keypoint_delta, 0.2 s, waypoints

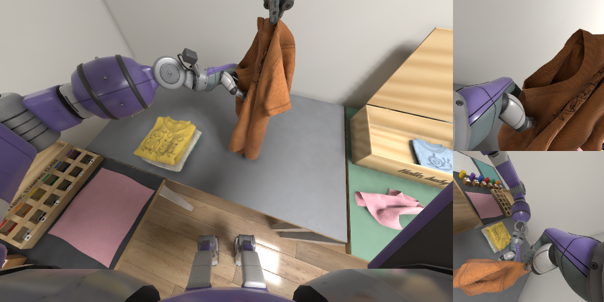R 81 108 311, 3 94 34, -100 0 9, 0, tips 12 45 124, 22 50 126, 3 47 124, -13 47 122. L 70 304 346, 81 47 -36, -40 0 -91, 12, tips 15 -30 125, 21 -57 126, 4 -58 125, -12 -59 122. Base. Head 0 62. Camera 570, 0 88 47, 100 0 0

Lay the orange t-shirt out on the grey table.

R500500500504500499495500500t507531484i496478490m502492496 L499500498504500509496500491t500494500i500506500m500505500r500505500 B500500500
